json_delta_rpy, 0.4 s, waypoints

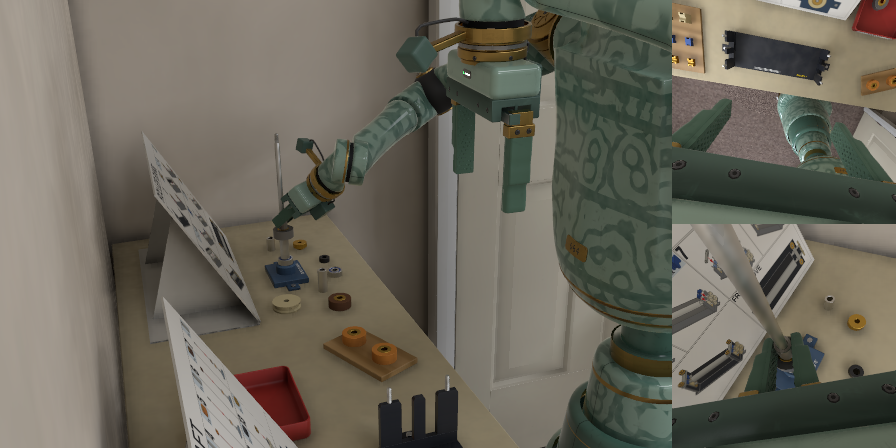R 526 -430 125, 52 -56 -65, -73 -68 0, 17. L 421 278 419, 1 -1 -100, 1 -100 1, 110. Base. Camera 722 958 671, -20 -91 -37, -97 23 -4

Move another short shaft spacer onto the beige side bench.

{"right": {"position": {"x": 0.1, "y": -0.9, "z": 35.2}, "rotation": {"roll": 0.0, "pitch": -0.1, "yaw": -0.1}, "grip": 0.09}, "left": {"position": {"x": -0.1, "y": -0.3, "z": 0.1}}, "base": {"forward": 0.1, "left": 0.2, "turn_left": 0.0}}
